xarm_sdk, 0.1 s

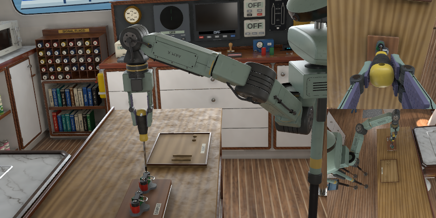R 727 190 248, 0 1 -100, -100 4 0, 31. Base. Camera 584 1419 685, 6 -95 -31, -100 -4 -7
arm.set_servo_cartesian([727.2, 189.8, 248.1, 179.9, 0.3, -92.3])
arm.set_gripper_position(220)
base.move(0.0, 0.0, 0.0)

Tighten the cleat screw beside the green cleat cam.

arm.set_servo_cartesian([727.0, 188.4, 249.1, 179.9, 0.3, -62.3])
arm.set_gripper_position(0)
base.move(-0.1, 0.0, 0.0)
